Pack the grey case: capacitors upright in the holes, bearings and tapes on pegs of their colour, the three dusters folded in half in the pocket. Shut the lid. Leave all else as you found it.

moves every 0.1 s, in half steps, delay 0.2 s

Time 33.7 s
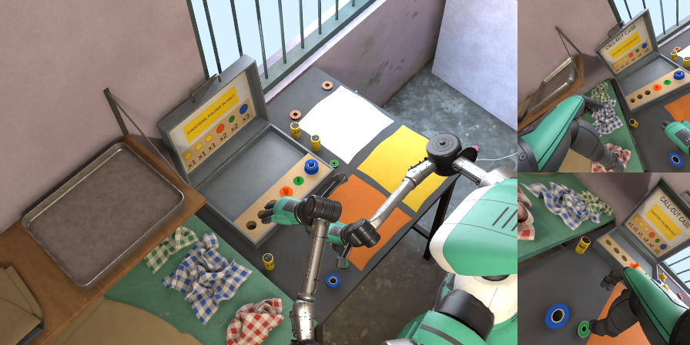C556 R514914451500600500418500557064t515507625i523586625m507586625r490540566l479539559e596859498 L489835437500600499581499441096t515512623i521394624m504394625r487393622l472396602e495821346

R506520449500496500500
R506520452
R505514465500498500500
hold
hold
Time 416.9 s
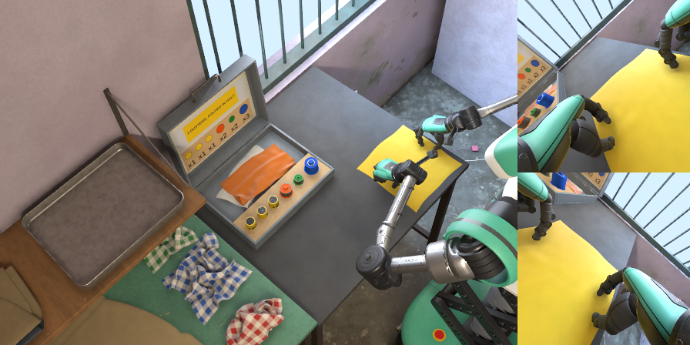C556 R604929561496600497421499561036t515519624i524561625m506577625r490540566l479539560e705853560 L567930525503600501560499420027t515474625i524440626m506423625r490460566l479461560e546881429

Ri500494500 Li500506500
Rt500505500i499497499m500499500l500500499 L502512501i500507499m500499500
Rt501517498i498492497m500493499r500500498l500500498 Li499508498
Rt502526494i497486494m500488497r500500497l501500497 Lt501493499m500503500r500500499l500500499
Rt503528491i497484493m500486496 Lt502482495i497509496m500509498r500500497l500500498
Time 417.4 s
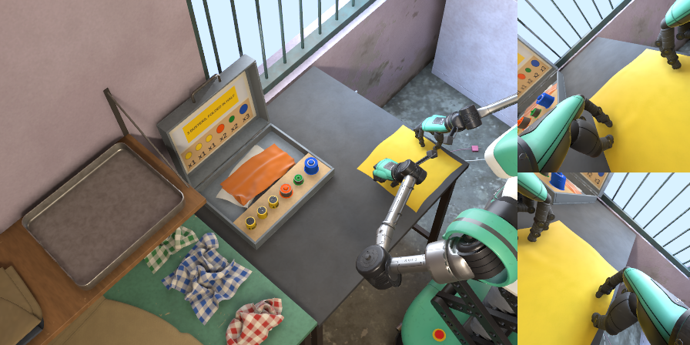C556 R604929561496600497421498561032t515520624i524558626m506576625r490540566l478539560e705853561 L567930525503600502560499420021t515472624i525447626m506425625r490460566l479461560e546881429

Rt502522493i498489496m499488497r500500497l501501497 Lt503473490i496511494m500514496l500500497
Ri499491497m499492498r500500497 Lt502477490i497510495m499514496r500500497
Rt502512496i498490497m500494499l501500498 Lt503482493i497511496m499510498r500500497l501500497
R500508503t503514495i497489497m500495500r500500497l500500498 Lt501511504i501497502m500494504r500500502l500500502
R499504504500500500500t503515494i496488496m500495500l500500498 L499502504500500500500t501512506i500497501m501497504r500500504l500500503
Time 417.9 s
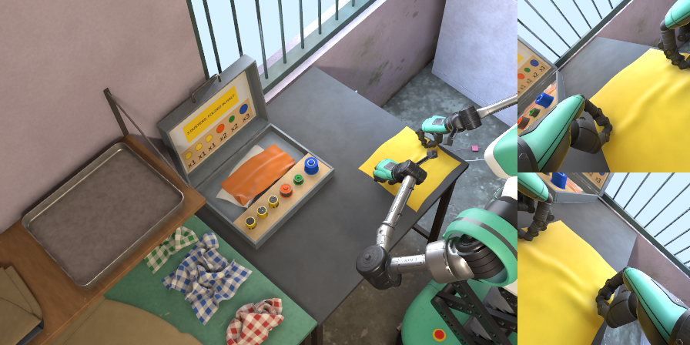C556 R604930561496600497421499561000t515541620i523547623m505560621r490540561l479540556e705853560 L567931525503600501560499420000t514454619i524455623m506438621r490460563l479461557e546881429

Rt504515494i497487494m500495499r500501497l500500498 Lt502508505i500497501m501499503
Rt505516494m500495499l500501498 Lm500501502
Rm500495499r500501498 Lt501498501m500503501
Rt505516493m500495498 Lt501496501m500503501
Rt505517493m500494498r499501499l500501499 Lt501495500m500504500
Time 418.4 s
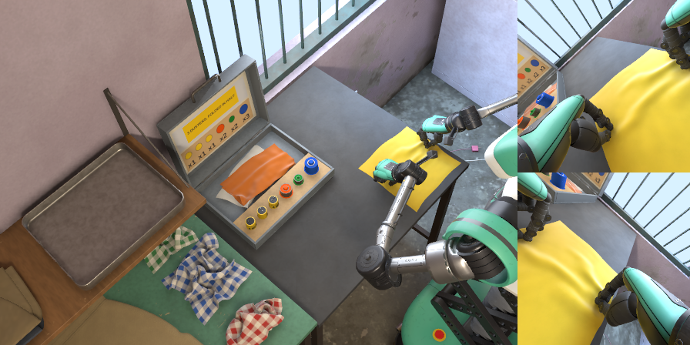C556 R604930561496600497421499561000t513544620i522545624m506556622r490541558l479540552e706853560 L567930525503600501560499420002t514462624i524453625m506438625r490460566l479461559e546881429

Lt501494500m500505500
Rr500501499l500501499 Lt501493499m500505500
Rr500501499 Lt502493499i499499500m500505500
Rt505517492m499493497 Lt502493499m500505500
Rr500501499 Lt502498499i499499500m500506500
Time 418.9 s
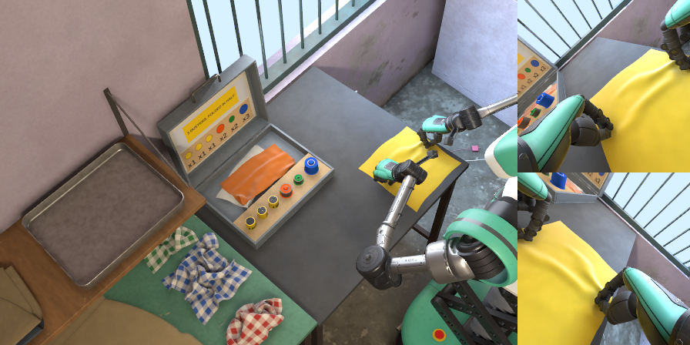C556 R604929561496600497421499561000t513545621i523545624m506556623r490542556l478542551e706853560 L567930525503600501560499420000t513459625i524452625m506443625r490460566l479461559e546881429

Lm500506500
Ri496489495 Lt502488497i499504499m500504498r500500499
R500504503 Lt503477492i497509497m499508495r500500497l500500498
Lt504467486i496514494m499512492l500500497
Ri496491495m500494497 Lt504469485i495515493m499514492r500500497l501500497
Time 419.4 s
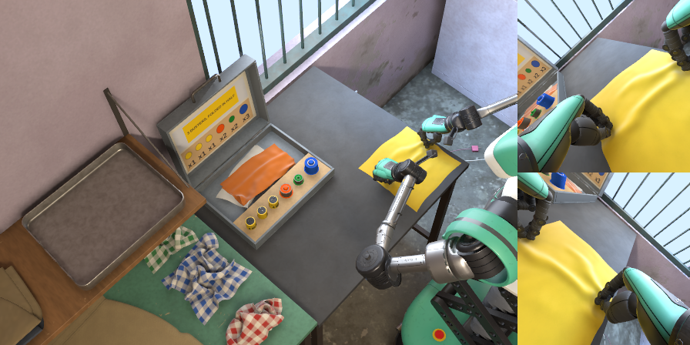C556 R604930561496600497421499561000t513547620i523543623m506554622r490543556l478542551e706853560 L567930525503600501560499420000t514454625i524449626m507446626r490460565l479461559e546881429

Rt505515493 Lr500500497l501499497
Li494513494
R500502503i497490495 L503506502i493511495r500500497l500500498
R499498502 L503502502r500500497l500500498
R500494500t506515493 L503498502500500500500i496515493l500500498
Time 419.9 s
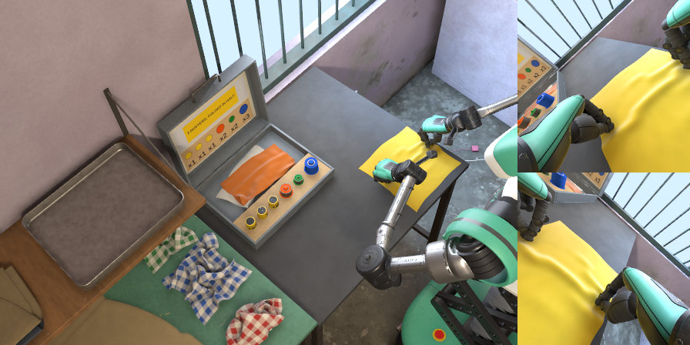C556 R604929561496600497421499561000t512547620i521543623m506554623r490543556l478542551e706853560 L567930525503600501560499420000t515452624i523450625m509446625r491460561l479460555e546881429

R500494500i497492496 L502496501t506471486r499499497l500499498
R500494500499500502500t505514493 L500494500l500499498
R500494500 L499494502
R499494502i498493496 L500496503i496513494r500499499l500499499
Lt501505500i501497501m497502500r500499501l500500501
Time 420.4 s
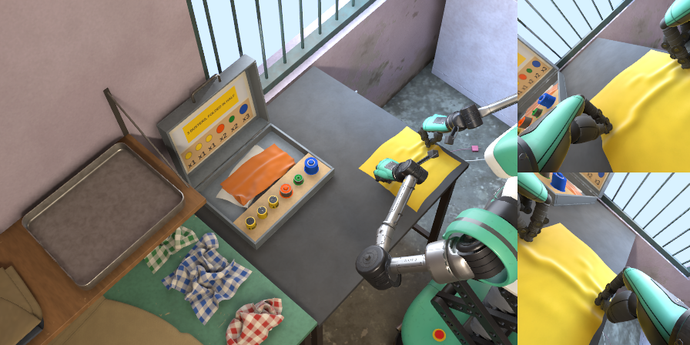C556 R604927561496600497421498561000t512548620i521544623m506555623r490543556l478542551e707852560 L567928524503600501560499420000t514452624i523452625m509445626r490459557l479459552e545880429

Lt501506500m497501500r500500504l500501504
Rt507512495i502494497m500493497r499501499l500500499 Li499497501r500501506l501502505
Rt505490504i507507503m500503502r500498505l501498504 Lt502500499i499500500m499502500r500501505l501501505
Rt503493504i506508503m500500502r500497511l501497509 Lt502497498i500502499m500502499r500500502l501500502
Rt501484503i504515503m500506502r500498507l501498506 Lt501499499i500500499m500500499
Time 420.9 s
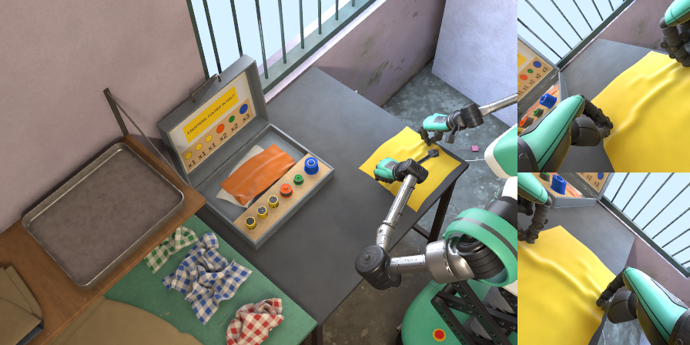C556 R604926560496600497421498561000t511549620i521543623m506556623r490543555l478542550e707851560 L568928524503600501560499420000t514457624i525449626m506446626r490459561l479460556e545880429

R500506503t501480502i502520502m500510501 Lt501510501i502490502m501490501r500500501l500500501
R502506501t501480501i502520501m500515500r500500502l500500502 L500506503t501524501i501479501m500479501r500500502l500500502
R500508500t501481501i500519500m500517500l500500502 Lt501528500i501474500m500480500r500501503l500501502
R500508500t501486501i499514500 L502508501t500520500i499482499m500484499r500500502
R502508501t501492500 Li498490499l500501501
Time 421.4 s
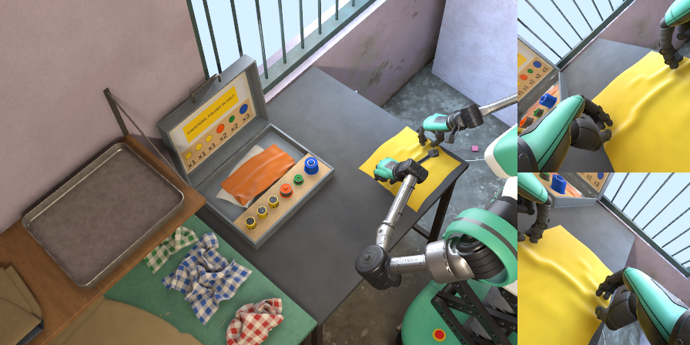C556 R604926560495600497421498561028t514525623i526567626m506569626r490540565l479539558e707852560 L568928524503600501560499420022t516471625i526436627m506433626r490459564l479460558e545880429

R502508501i498504500 L500508503r500500501
Rt501500500i499501499 Lt499500500
R499506502i499500499 L500506503
hold
hold
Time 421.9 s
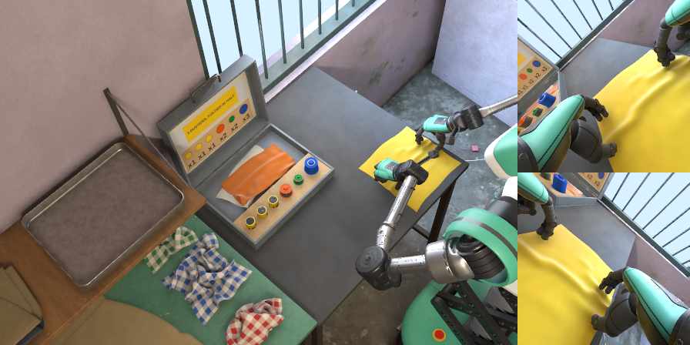C556 R604927560495600497421498561049t515515624i524578625m506579626r490540566l479539559e707852560 L568929524503600501560499420049t515485624i524422626m506421625r490460566l479461560e545881429

R500504503
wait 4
R500506503
R500508503 L500506503
R500508503 L500510503
R499510502 L500510503
R499510502 L499510504
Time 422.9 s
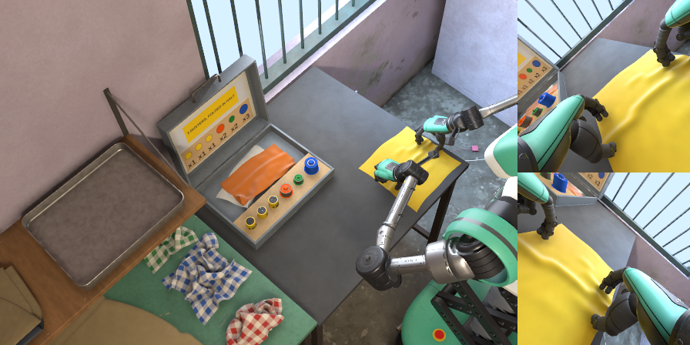C556 R604928560496600497421498561048t515516624i524578625m506579626r490540566l479539559e707852560 L568930524503600501560499420049t515485624i524422626m506421625r490460566l479461560e546881428

R500510503 L499510504
R500508503 L500510503
R500510503 L500512503500500500500
R499502504 L500502503
Rm501500500
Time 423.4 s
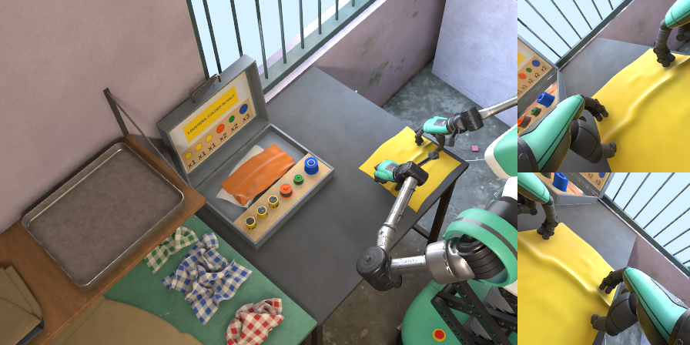C556 R604929560495600497421498561048t515516624i524578625m506579625r490540566l479539559e706853560 L568930524503600502560500420048t515485624i524422626m506422625r490460566l479461560e546881428

R499504504
hold
hold
hold
R499506502 L499508504
R499512502 L499512504
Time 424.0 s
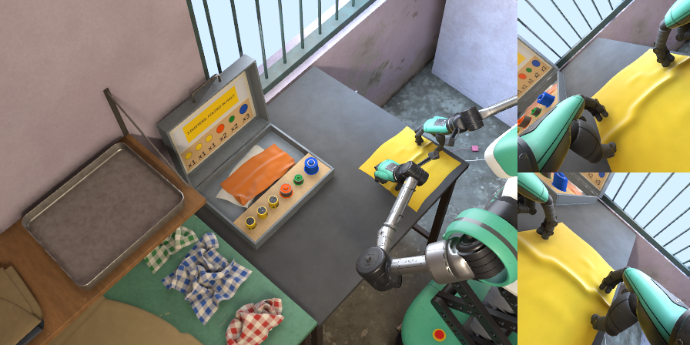C556 R604929560496600497421498561048t515516624i524578625m507579625r490540566l479539559e706853560 L568930524503600502560500420048t515485624i524422626m506422625r490460566l479461560e546881428

R499516502 L500516503
R499518502498498499500 L500518503
R500520503
R500518503t501500501 Lt501500501
Rm500500501 L500520503
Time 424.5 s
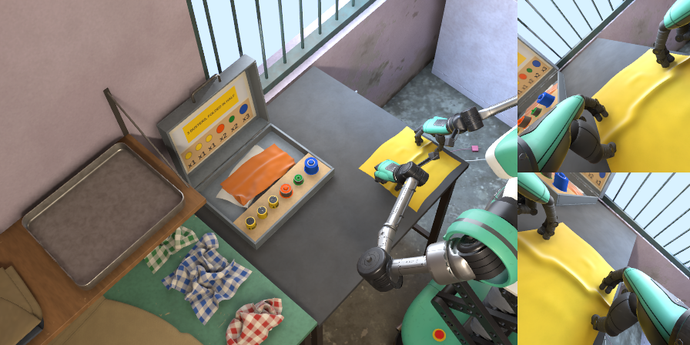C556 R604929560496600497420498561048t515515624i524578625m506578625r490540566l479539559e706853560 L568930524503600502560500420048t514485624i524422626m506422625r490460566l479461560e546881428

hold
L499518502m501498501
Lt502500500
hold
Rm500501500
L500518503
Lm500498502
Rt502501500m501501501
Rt501505500i500495500m501496500 Lt501495500i500506500m500504501
Lt500495500m500505500
R500516503i500495500m500495500 Li500506500m500505500
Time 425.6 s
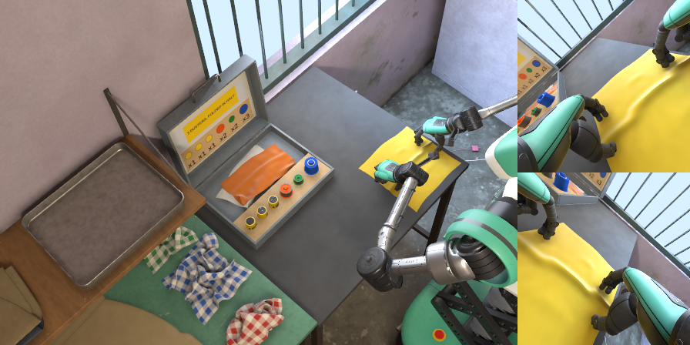C556 R604929559496600497420499560048t514515624i524578625m506578625r490540566l479539559e706853560 L568930524502600502560500420048t515485624i524422626m506422625r490460566l479461560e546881428

Rt501505500i500495500 Lt500499500i500506500m500501500
R502518504t501505500m500495500 Li500506500
R502518504t501501500i500495500 Li500506500
Ri500495500m500498500 Li500506500
Rm500501500 Li500506500m500500501
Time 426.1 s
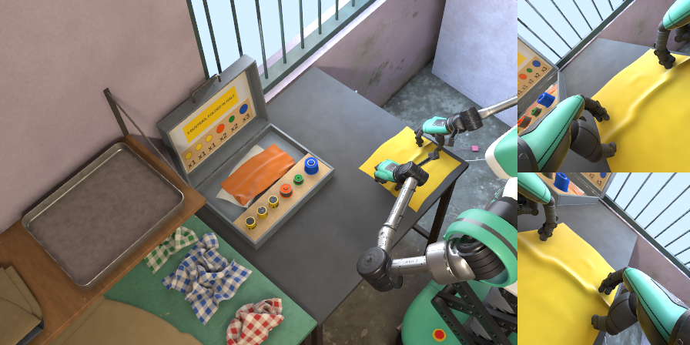C556 R604929559496600497420499560043t514515625i524570625m506575625r490540566l479539559e706853560 L568930524503600502560500420043t514485624i524432626m506423625r490460566l479461560e546881428

Ri500495500 Li500507499
Ri500495500 Li500508499
Ri500495500 Lt501491499i499506498m500504499r500500499
Ri500495500 L500520503t502478496i498509497m500510498r500500497l501499498
Ri500495500 Lt503466491i497513495m500517495
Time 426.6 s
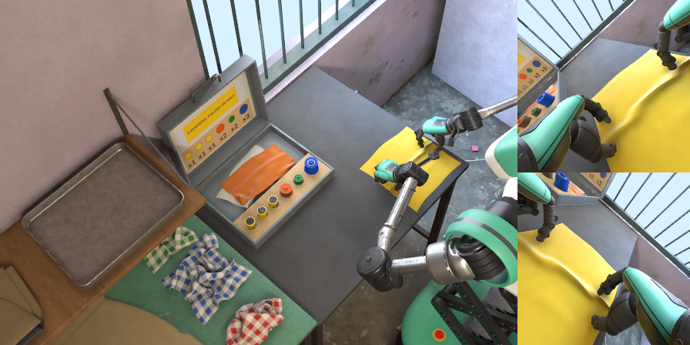C556 R604929559496600497420499560039t514515624i524563625m506576625r490540566l479539559e706853560 L568930524503600503560501420038t514485624i524440625m506423625r490460566l479461560e546881428

Ri500495500 Lt504464489i498512495m500517495r500500497l501500497
Ri500494500 Lt504468489i498510496m499512496r500500497l501500497
R502520504i500494500 Lt503480493i499510497m499508499r500500497
Ri500493499 L496514505i498511497r500500497l500500498
R503518502t501503500i499495499 L496516505t503479492i498513496m500505500r500500497l500500498
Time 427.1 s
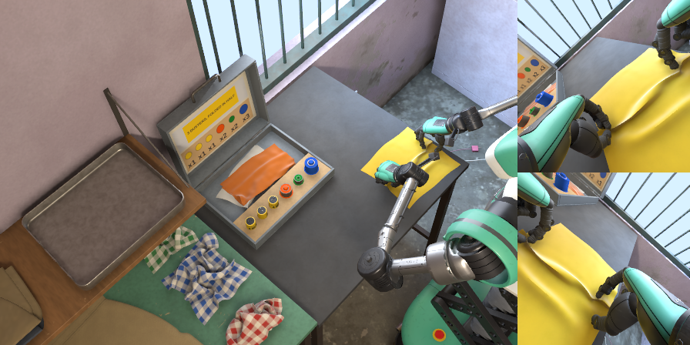C556 R604929559496600497420499560036t514515624i524556626m506576625r490540566l479539559e706853560 L568931524503600502560500420002t515463620i522450622m506442620r490460562l479461556e546882428

Rt502517498i498492497m500494499r500500499l500500499 L498518503t503477490i496514495m500505499l500500498
Rt503529494i496488495m499487497r500500497l500500497 Lt503475490i495515495m500506499r500499497l500499498
R502520504t504538489i496484492m499483495l501500497 Lt503475489m500506498l500499498
R499518509t505537489i497488494m499487496r500500497 Lt504475489i493513494m500507498
Rt504526490i498490496m500491497r500500497l501501498 Lt505474488i493514493m500508497r499499499l500499499
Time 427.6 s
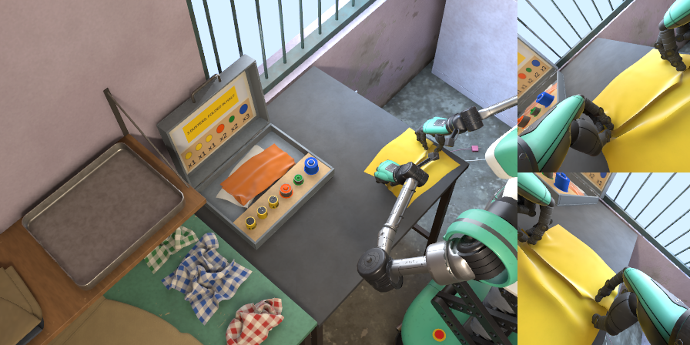C556 R605929559496600496420499560018t514524624i521544623m506567623r490540564l478539558e706853560 L568931524503600503560501420000t514461621i525454624m505447621r490460558l479460553e546882428

Rm500494499l501501498 Lt505473488
R498514506t505521491i498488494m500494499r500500497l500500498 L499520502m500508497r500498499l500499499
R499514504t505521491m500495499r500500497l500500498
Rt506522491i496490495m500494499l500500498 Lt505473487m499509496
Rt506523491r500501498l500501498 Lt504472487
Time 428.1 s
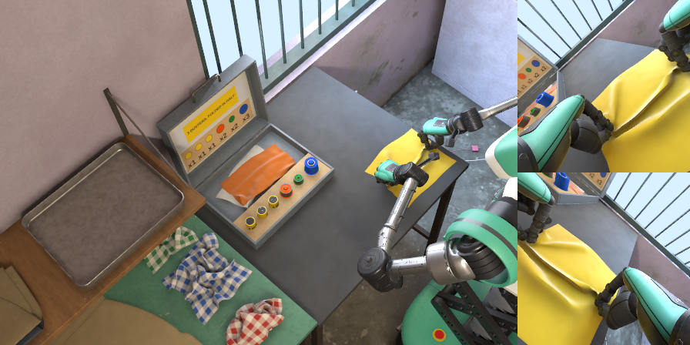C556 R604930559495600497420498560000t512539620i521542622m506555620r490540560l479540554e706853560 L568931524503600503560500420000t514460622i524454624m507448622r490458556l478459551e546882428

Rt506523490m500493498r500501498l500501498 Lr499499500
Rt506523490
Rt506523489m500492497r500501499l500501499
R499512504 Lm499510495
R499510504t506524489r499502499 L498518503
R499506504 L498514503
R498504503 L498510503
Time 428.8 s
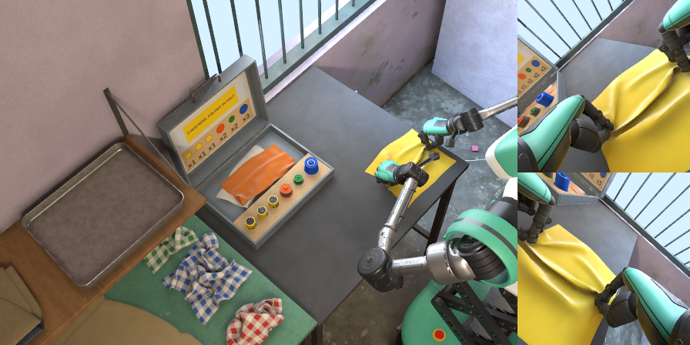C556 R604930559496600497420498560000t513540621i522542623m506555622r490541556l478542551e706853560 L568931524503600502560500420000t514460622i525454624m505447622r490457556l478459551e546882428

R498500503 L498506503
R498496503 L498502503
R499494504 L498498503
R499492504m499491496 L499494504
R500492503 L499492504
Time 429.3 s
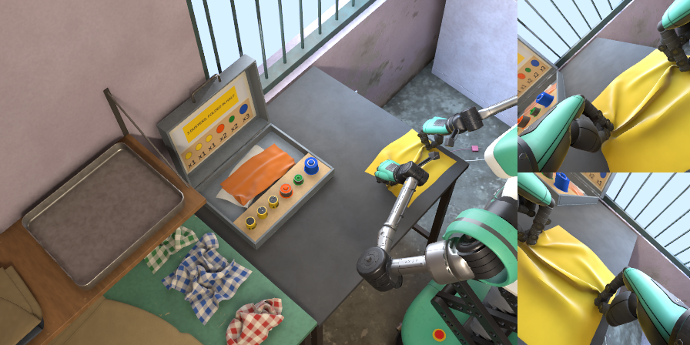C556 R604928559496600497420499560000t513542621i523542623m507555622r490543556l478542551e706853560 L568930524503600502560500420000t514459622i525454624m505447622r490457556l478459551e546882428

R499492502t506523489 L501490506
R499494502 L499492504
R500494503 L500494503
R500494503 L500494503
R499494504 L502494504
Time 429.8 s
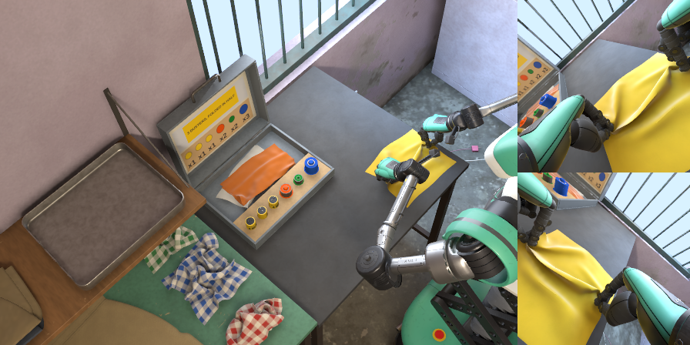C556 R604925559496600497420499560000t513542621i523542623m506554622r490543556l478542551e707851560 L568927524503600502560500420000t514459622i525454624m505447622r490457556l478459551e546881429

R499494504 L502494504
R500494503 L499494504
R499496502 L499496504
R498496503 L500496503
L500498503
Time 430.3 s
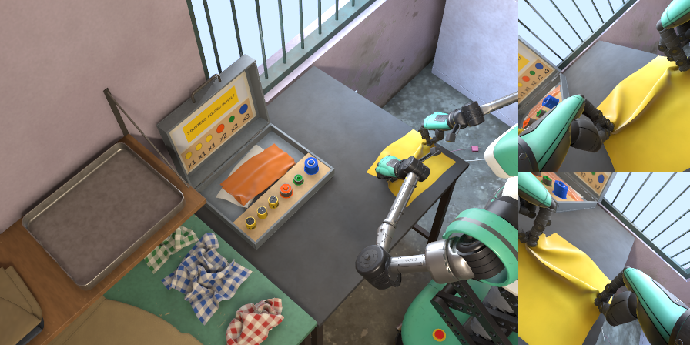C556 R604922559496600497420499560000t513542621i523542623m506554622r490543556l478542551e708850560 L568924524503600502560500420000t514459622i525454624m505447622r490457556l478459551e545880429

R500502503
hold
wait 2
R500500503500500500500 L499498504
R500494503502500501500 L500492503502500501500
R500488503 L500488503503500502500
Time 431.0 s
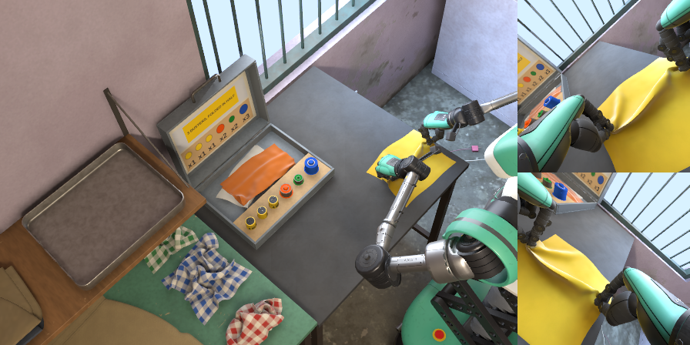C556 R604921559496600497420499560000t513542621i523542623m506554622r490543556l478542551e708850560 L568923524503600502560500420000t514459622i525454624m505447622r490457556l478459551e545880430

R499486502502500501500 L500488503
R499486502 L501486506500500503500
R500486503500500503500 L501484506502500504500
R500486503500500503500 L500482503
R498484503502500501500 L500482503503500502500
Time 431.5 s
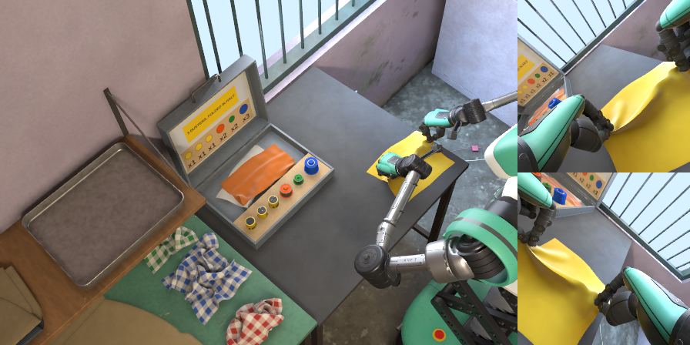C556 R604917559494600498420497560000t513542621i523542623m506554622r490543556l478542551e709849560 L569919524501600504560502420000t514459622i525454624m505447622r490457556l478459551e545879430

R498482503502500501500 L502482504e485486479
R500482503503500502500 L500482503502500504500
R500482503 L500482503
R500482503500500503500 L500480503503500502500
R499482502502500504500 L500480503503500502500
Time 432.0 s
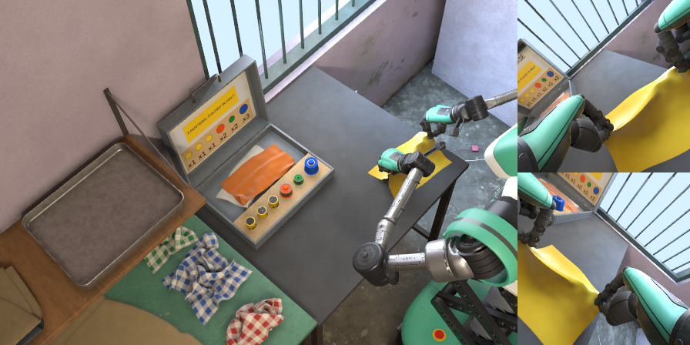C556 R603911559492600501421493560000t513542621i523542623m506554622r490543556l478542551e711847560 L569913524498600506560506420000t514459622i524454624m505447622r490457556l478459551e543877430

R499482502 L500482503502500504500
R499482504503500502500 L499482504
R499482504 L499480504503500502500
R498482503503500502500 L499480504503500502500
R498484503 L498482503503500502500
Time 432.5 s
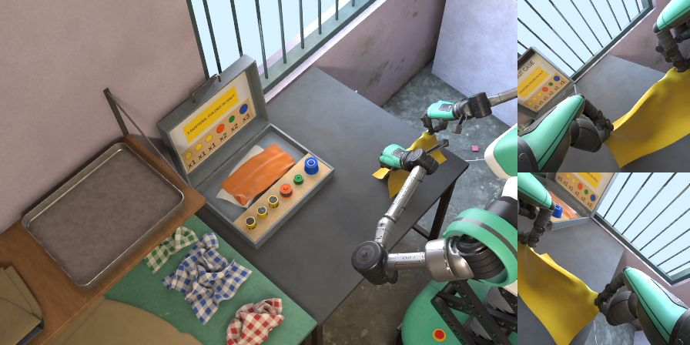C556 R603905559489599503421490560000t513542621i523542623m506554622r490543556l478542551e712845559 L568907524496600509559510420000t514459622i524454624m505447622r490457556l478459551e542876431

R499484504500500503500 L498484503
R499484504500500503500 L498484503502500504500
R498486503503500502500 L498484506
R498488503 L499486504502500501500
R499490504500500503500 L499488504502500501500
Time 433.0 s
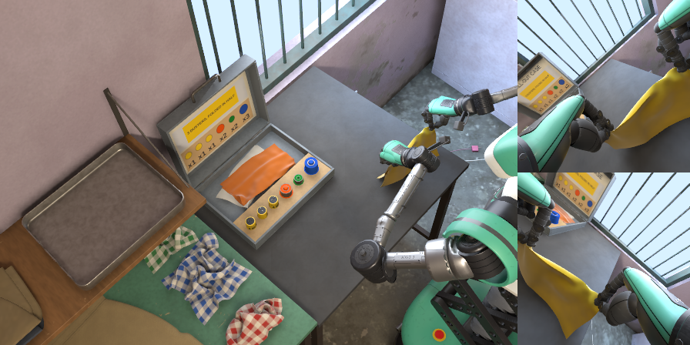C556 R603900559487599505421487560000t513542621i523542623m506555622r490543556l478542551e713844559 L568901524493599512559514420000t514459622i524454624m505447622r490457556l478459551e542874432

R499492504 L498490503
L499496504
hold
hold
hold
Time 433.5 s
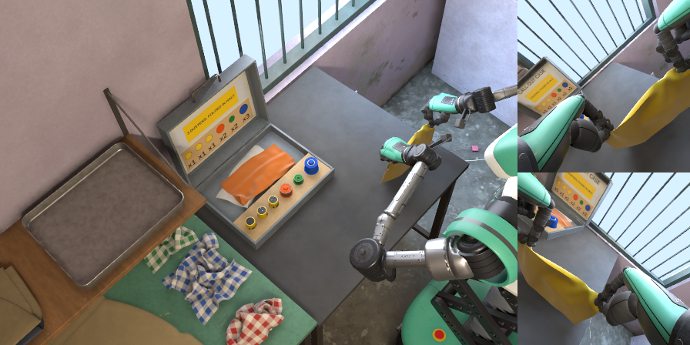C556 R602897559486599506422485560000t513542621i523542623m506555622r490543556l478542551e714844559 L568898525492599513559515420000t514459622i524454624m505447622r490457556l478459551e541874432

R500502503
hold
hold
hold
hold
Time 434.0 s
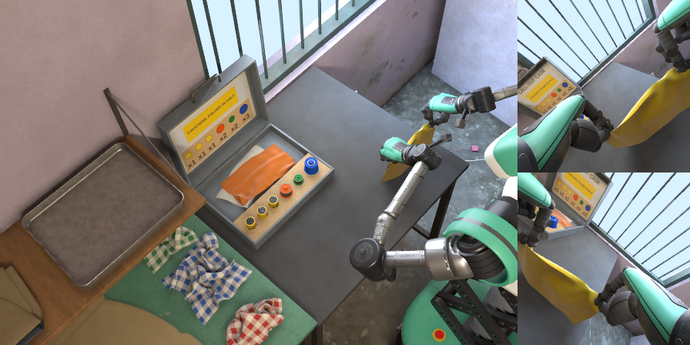C556 R602897559486599506422485560000t513542621i523542623m506555622r490543556l478542551e714843559 L568898525492599513559515420000t514459622i524454624m505447622r490457556l478459551e541874432

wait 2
R493496503502500501500 L493494503502500501500
R488486499 L487484501
R482480497502500501500 L482478497503500502500e482480467
R481478496502500501500 L481478496
R481478496503500502500 L481478496500500503500
R481478496 L478476496502498504500
R476476495503498502500 L476476495
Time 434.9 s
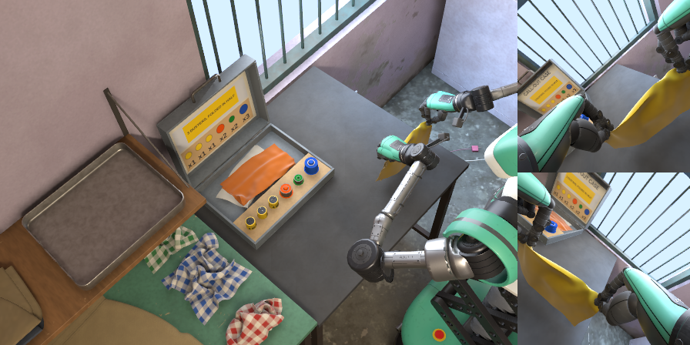C556 R599891558484598508422482560000t513542621i523542623m506555622r490543556l478542551e710844560 L564893523491598515558518421000t514459622i524454624m505447622r490457556l478459551e539870430

R474476496503500502500e455498517 L476476495503500502500
R472478494502500504500 L474476496
R470480493502500504500 L472478494502500504500
R470482493503500502500 L469482492502500504500
R470484493503500502500 L467484494503500502500
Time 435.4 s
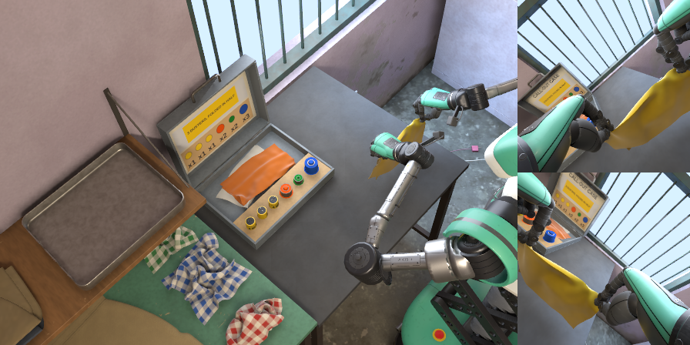C556 R592884555481598511422479559000t513542621i523542623m506555622r490543556l478542551e703844563 L557885521488598517558521421000t514459622i524454624m505447622r490457556l478459551e536867425

R469486492 L467486494
R464488491502500501500 L466488493502500501500
R464490491 L464490491
R464492491 L463490493
R463492493 L463490493
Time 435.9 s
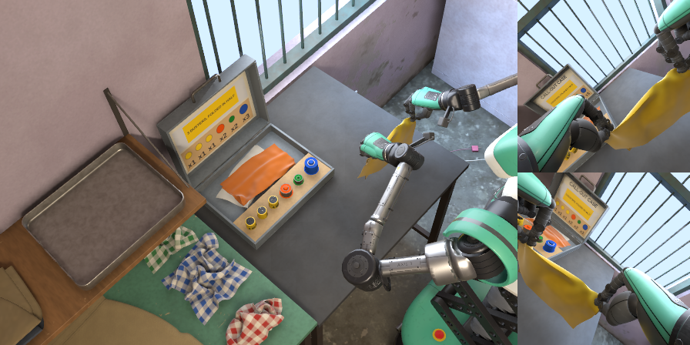C556 R583879553480597513423476559000t513542621i523542623m506555622r490543556l478542551e692845566 L548881518486597519558524422000t514459622i524454624m505447622r490457556l478459551e534864418

R463492493500500503500 L463490493
R463492490 L461494492502500501500
R463494490 L461494492e496474440
R463496493 L461496492
R463496493 L463496493
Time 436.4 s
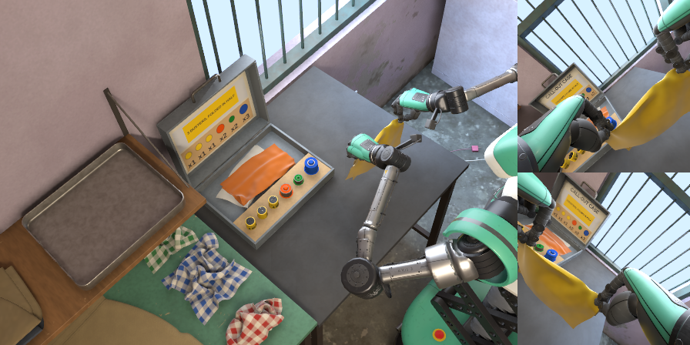C556 R573876549479597513423475559000t513542621i523542623m506555622r490543556l478542551e681845567 L538878515485597520557525422000t514459622i524454624m505447622r490457556l478459551e533860411

R464498491 L466498493
R466500493 L465496494
R467500494502500501500 L466500493
R470500493 L469500495
R472502494 L471502496502498501500
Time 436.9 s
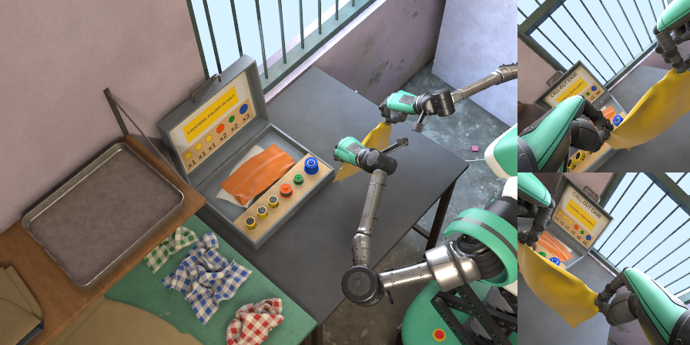C556 R563875546479597514423475559000t513542621i523542623m506555622r490543556l478542551e670845566 L528876512485597520557525422000t514459622i524454624m505447622r490457556l478459551e533857405

R475502497 L474502496
R485502497 L484502498
hold
R500504503
hold
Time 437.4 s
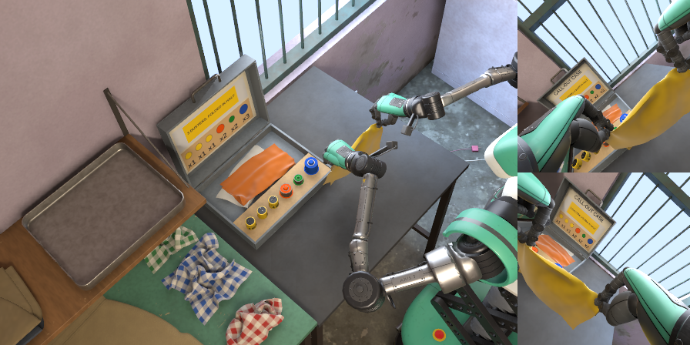C556 R557874544478597514423474559000t513542621i523542623m506555622r490543556l478542551e664845565 L522876510484597521558526422000t514459622i524454624m505447622r490457556l478459551e533856403

hold
hold
hold
hold
E504496
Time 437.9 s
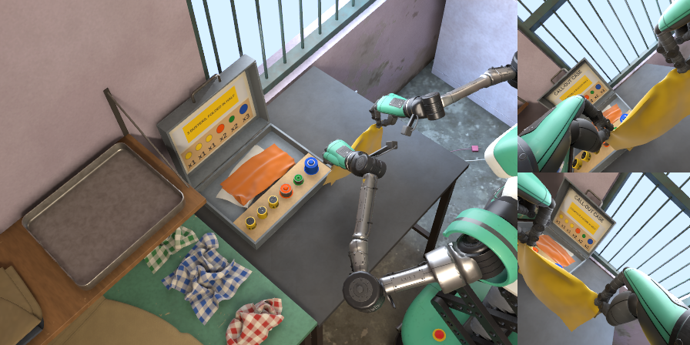C556 R557874544478597514423474559000t513542621i523542623m506555622r490543556l478542551e665845565 L523876510484597521558526423000t514459622i524454624m505447622r490457556l478459551e533856403

E519477
E539451
E555430
E555430
E539451
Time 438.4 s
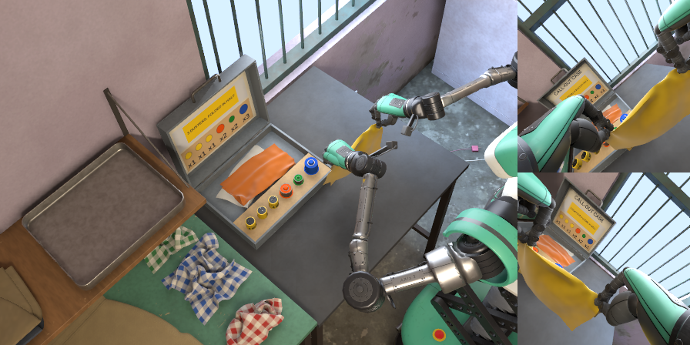C556 R557874544478597514423474559000t513542621i523542623m506555622r490543556l478542551e665845565 L523876510484597521558526423000t514459622i524454624m505447622r490457556l478459551e533856403

hold
hold
hold
hold
hold
